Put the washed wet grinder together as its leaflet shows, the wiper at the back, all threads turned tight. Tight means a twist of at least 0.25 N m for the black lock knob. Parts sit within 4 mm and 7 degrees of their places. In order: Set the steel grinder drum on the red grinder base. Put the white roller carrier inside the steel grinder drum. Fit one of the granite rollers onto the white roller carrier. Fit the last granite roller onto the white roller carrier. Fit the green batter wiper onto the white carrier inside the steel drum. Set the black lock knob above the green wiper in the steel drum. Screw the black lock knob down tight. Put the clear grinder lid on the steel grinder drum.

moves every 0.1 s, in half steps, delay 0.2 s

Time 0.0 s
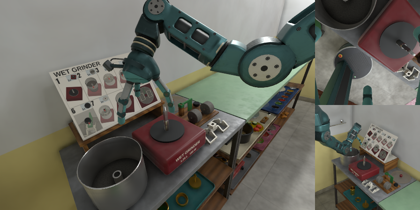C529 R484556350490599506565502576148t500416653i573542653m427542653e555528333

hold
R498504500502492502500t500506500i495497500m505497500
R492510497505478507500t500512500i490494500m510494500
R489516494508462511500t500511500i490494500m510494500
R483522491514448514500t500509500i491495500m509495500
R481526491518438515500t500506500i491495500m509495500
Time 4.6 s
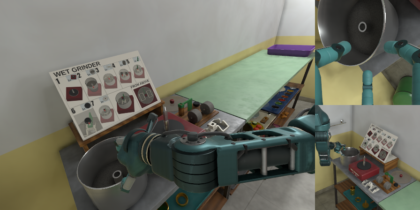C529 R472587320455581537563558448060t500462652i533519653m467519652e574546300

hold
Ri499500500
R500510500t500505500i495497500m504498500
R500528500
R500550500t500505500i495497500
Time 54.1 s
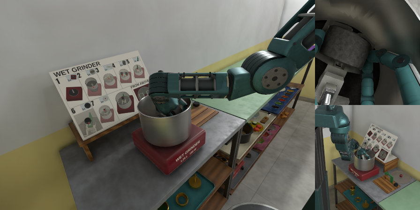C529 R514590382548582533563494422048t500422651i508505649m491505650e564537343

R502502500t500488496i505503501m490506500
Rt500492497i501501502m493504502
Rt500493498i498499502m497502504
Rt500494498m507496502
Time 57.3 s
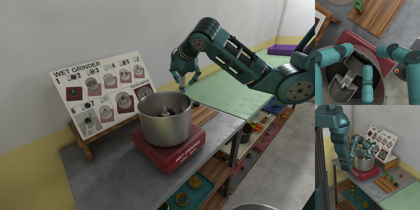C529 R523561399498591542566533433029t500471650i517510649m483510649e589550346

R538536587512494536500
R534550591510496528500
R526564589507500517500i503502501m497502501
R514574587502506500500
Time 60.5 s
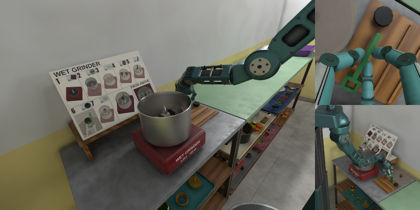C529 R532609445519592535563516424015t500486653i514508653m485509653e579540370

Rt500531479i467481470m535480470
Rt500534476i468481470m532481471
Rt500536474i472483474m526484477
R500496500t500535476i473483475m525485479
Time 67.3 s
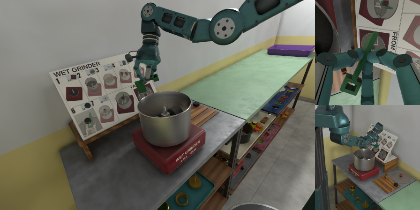C529 R480555407468591527494470595002t500486652i506504649m494504649e552514376

R517480468484536512500i484476482m512478486
R520480467484536512500i484476482m512478486
R524482467482536511500i484476482m512478486
R526482468482536509500i484476482m512478486
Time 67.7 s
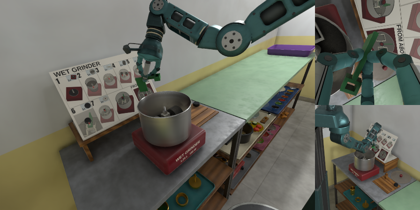C529 R483550401467591525520481596002t500486652i506504649m494504649e557522373

R525486470482536509500i484476482m512478486
R523490471484534510500i484476482m512478486
R522498475484536510500i484476482m512478486
R520502479484536510500i484476482m512478486
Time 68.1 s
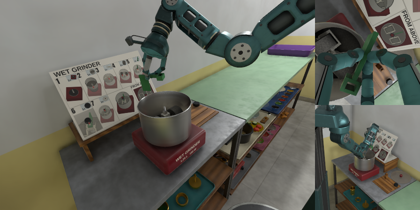C529 R488548395466591522545495589002t500486652i506504649m494504649e563530369

R517512485482536509500i484476482m512478486
R514524490482536509500i484476482m512478486
R511544496484534510500i484476482m512478486
R507562497487530508500i484476482m512478486
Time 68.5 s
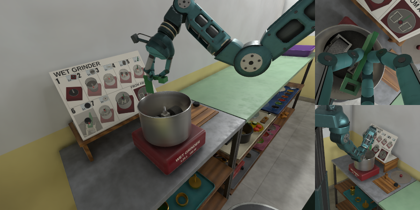C529 R492550391466592520566509575002t500486652i506504649m494504649e570536365

R504572499491520505500i484476482m512478486
R502574498i484476482m512478486
R500564500i484476482m512478486
R500550500i484476482m512478486
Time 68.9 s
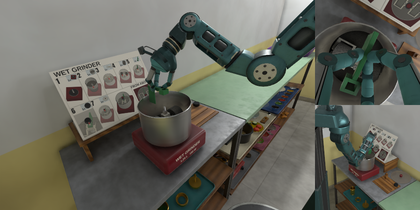C529 R493563391465592519576516563002t500486652i506504649m494504649e577542361

R500526500i484476482m512478486
R502510500i484476482m512478486
Ri484476482m512478486
Ri484476482m512478486
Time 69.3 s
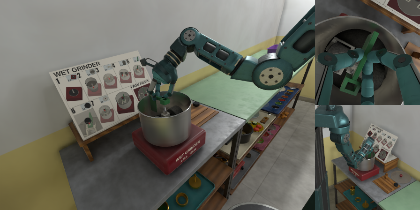C529 R493570391465592519576516563002t500486652i506504649m494504649e579544359

R500500500502502500500i484476482m512478486
R498502500506504499500i484476482m512478486
R496504497509504495500i484476482m512478486
R496506499511506494500i484476482m512478486
R496510499513506496500i484476482m512478486
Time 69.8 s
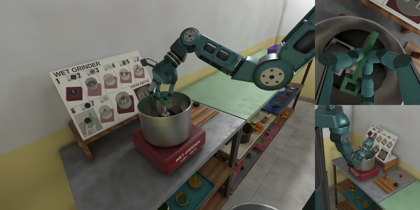C529 R493571391466591522577514562002t500486652i506504649m494504649e579544358

R498520500509504497500i484476482m512478486
R500528500i484476482m512478486
R500528500i484476482m512478486
R500524500i484476482m512478486
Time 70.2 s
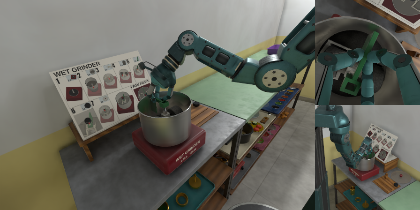C529 R492574391470591529579507561002t500486652i506504649m494504649e579544356

R500516502i485476482m512478486
R502512502i485476482m512478486
R500506500i485476482m512478486
R498504500i485476482m512478486
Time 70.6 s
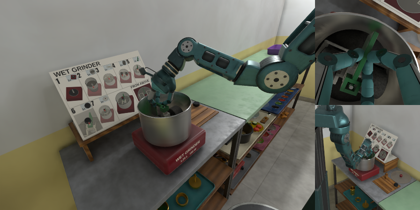C529 R492578391470591529579507561002t500486652i506504649m494504649e580545356

R498502500i485476482m512478486
R502502500i485476482m512478486
R502504498i485476482m512478486
R501506496i485476482m512478486
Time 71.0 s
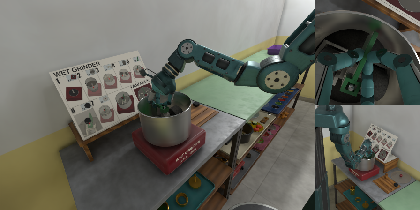C529 R492579391470591529579507561002t500486652i506504649m494503649e580545356

R498504498i485476482m512478486
R500504500i485476482m512478486
R502508502500506500500i485476482m512478486
R504510503500512500500i485476482m512478486
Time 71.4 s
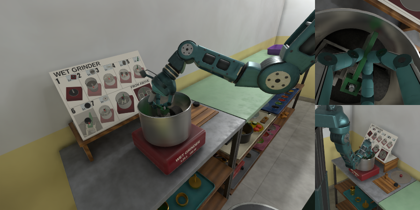C529 R492580391470591529579507561002t500486652i506504649m494504649e581545356

R502508502i485476482m512478486
Ri485476482m512478486
Ri485477482m512478486
R500502500i485476482m512478486
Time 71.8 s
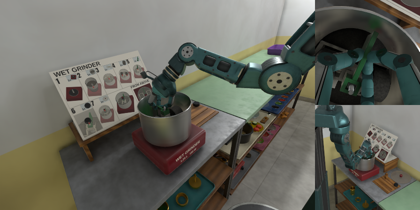C529 R493581391471591530582507557002t500486652i506504649m494503649e581546355

Rt500531479i485484487m512486490
R500500500t500511494i496494496m504494497
Rt500499500i501500500m499500500
Rt500499500i501501500
Rt500499500i502501500m499501500
Rt500499499i502501500m498501500
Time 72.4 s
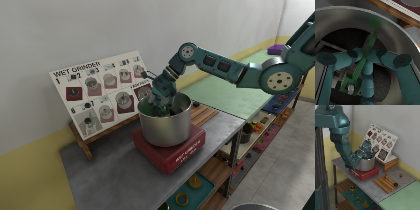C529 R493581391471591530582507557006t500483652i507504649m493504649e581546355

Rt500496499i506504501m493504501
R500498500t500494499i509505502m489507502
Rt500494500i509505502m487508503
Rt500498501i506504502m492505503
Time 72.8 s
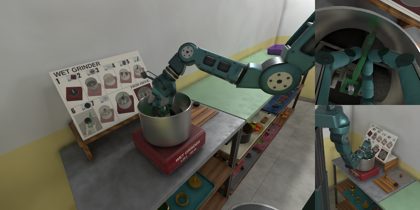C529 R493581391471591530582507557014t500480652i511507650m489506649e581546355

R500490500t500496501i507504502m494504502
R500466500t500492500i511506501m492505500
R501442506504492499500t500486500i514508501m488507500
R505426519512476498500t500486500i514508500m487507500
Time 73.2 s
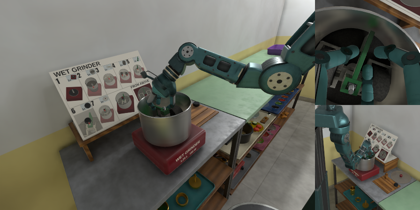C529 R493580391471591530582507556033t500474653i520512652m478513652e581545355

R509428534521458495500t500491500
R508440548530444493500
R508458560534440491500
R505472566534440489500
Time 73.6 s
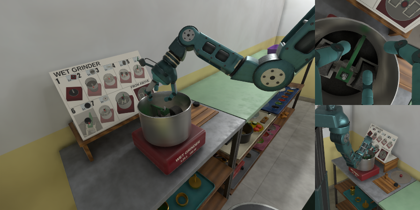C529 R494566396466588534569499572064t500459652i535520653m465520652e577542361

R505482568536440488500
R505490570539440486500
R507500568541442484500
R508508564541444482500
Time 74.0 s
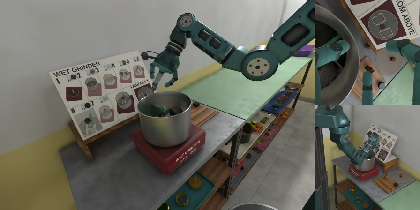C529 R495560409457581539532474591066t500459652i536521652m464521652e573537369

R511518559542444479500
R514522553540444476500
R519526548541446474500
R521526544541448472500
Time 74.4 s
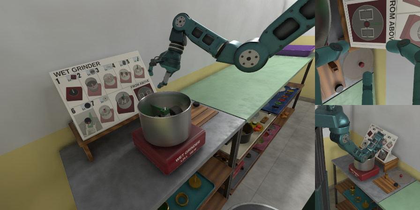C529 R496563422451576543490446584066t500459652i536521652m464521652e571533374

R526528539539448470500
R531526533538448468500
R536526530534448463500
R538526529533448461500
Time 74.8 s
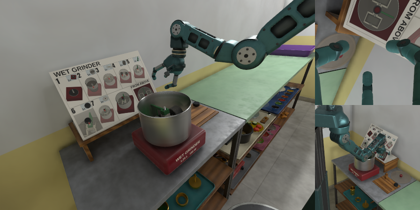C529 R501568432449573545451432555066t500459652i536521652m464521652e571532375

R538526527531446460500
R540528525529446460500
R542528525525446460500
R542528527523446459500
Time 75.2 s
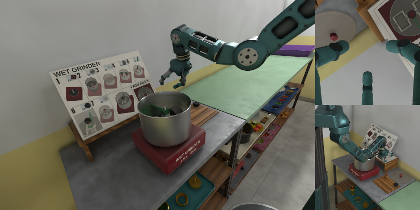C529 R509574437452577543420442515066t500459652i536521652m464521652e572534374

R542530527519444461500
R542530527517444460500
R542530525515442460500
R542530525512442462500
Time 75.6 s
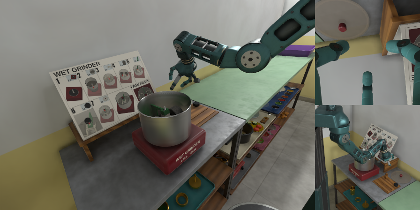C529 R518580443459583537409467474066t500459652i536521652m464521652e575536374

R542530525510440461500
R542530527506440463500
R542528527504438464500
R542528527500438465500
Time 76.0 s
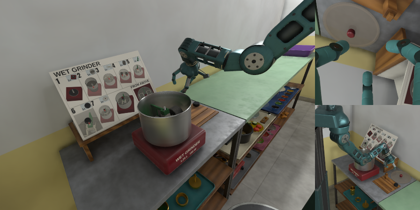C529 R527586448470591529424495436066t500459652i536521652m464521652e578537374

R542530525497436467500
R542528525497434471500
R544528526494434473500
R542528525492436474500
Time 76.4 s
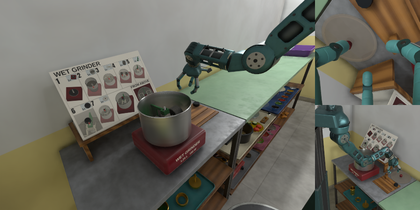C529 R536592453482597517460508409066t500459652i536521652m464521652e582537377

R538526527489440478500
R533524524491448482500
R528518517492458487500
R520514511493468491500
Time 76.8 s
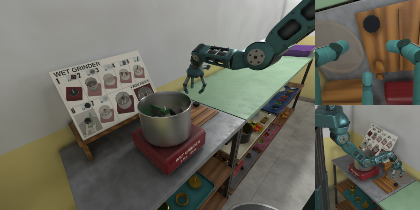C529 R544598458494600505504505400066t500459652i536521652m464521652e585535384

R515508509495478493500
hold
hold
hold
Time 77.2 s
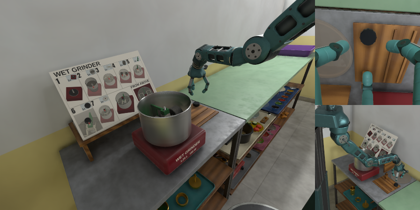C529 R548601460500600500524500403066t500459652i536521652m464521652e586532387

R500504498
R500516498e500518498
R500534500e500534500
R500548500e500546500
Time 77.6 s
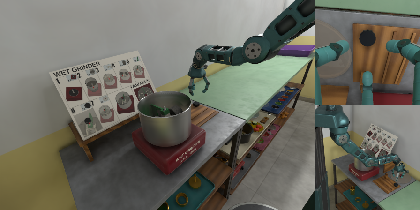C529 R548602460500600500524500403066t500459652i536521652m464521652e586534387

R500552502e500544502
R500552500e500544500
R500542500e500544500
R500526500e502542498
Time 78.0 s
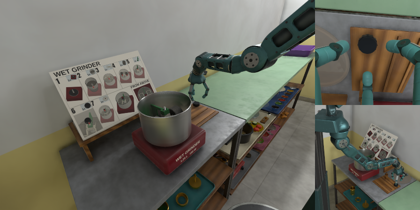C529 R548612460500600500524500403066t500459652i536521652m464521652e586543387

Re502522498
hold
hold
hold
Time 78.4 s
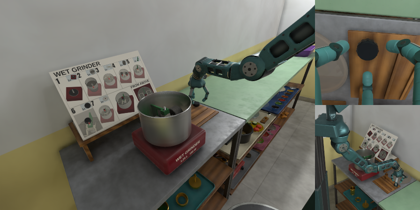C529 R548615460500600500524500403066t500459652i536521652m464521652e586548387

hold
R500516500t500505500i496497500m504498500
R498532500500498500500
R498538500t500505500i496497500m504498500
R498530502t500505500i496497500m504498500
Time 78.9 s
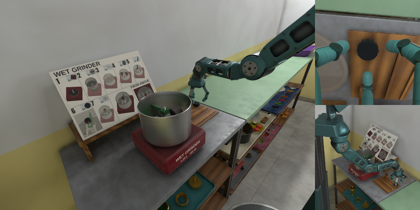C529 R548618460500600500524500403062t500461652i534520653m466520652e585547388

R500516502t500505500i496497500m504498500
R500506500t500505500i496497500m504498500
Rt500505500i496497500m504498500
Rt500505500i496497500m504498500
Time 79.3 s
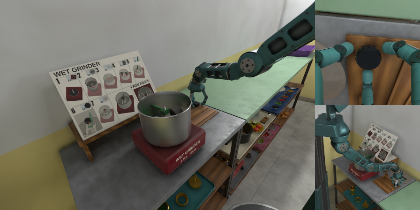C529 R548623461500600500525500403050t500468652i529517652m470517652e584545389

Rt500505500i496497500m504498500
Rt500505500i496497500m504498500
Rt500505500i496497500m504498500
Rt500506498i492495497m508496497
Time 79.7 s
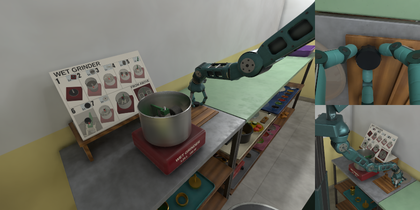C529 R548623460500600500525500403040t500473652i525514653m474515652e584545389

Rt500518491i476486487m524486487
Rt500530483i463479474m537479475
R500496500t500533480i460477469m539477470
R500476498t500532481m539478471
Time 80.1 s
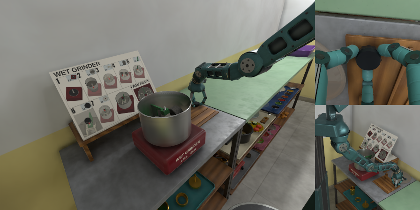C529 R548623460500600500525500403035t500476652i523513652m477514652e585545389

R497454493500498500500t500531481
R485430479500494500500
R474416461500488500500
R464414445498484502500
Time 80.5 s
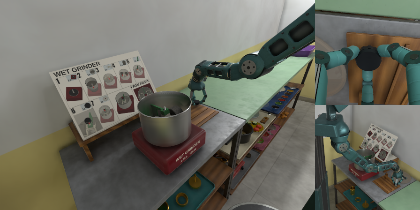C529 R547617460500600500526500403034t500477651i522513652m477513651e586549386

R460416437498480502500
R456418434498480502500
R454420432498480502500
R451422429498482502500
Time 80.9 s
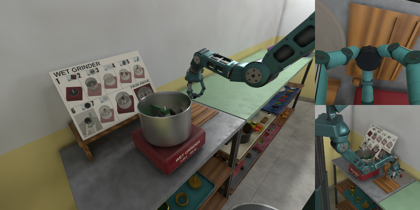C529 R540599448499600500537501407034t500477651i522513652m477513651e585553378

R451424429498482502500
R451424429498484502500
R451424429498484502500
R451426429498484502500
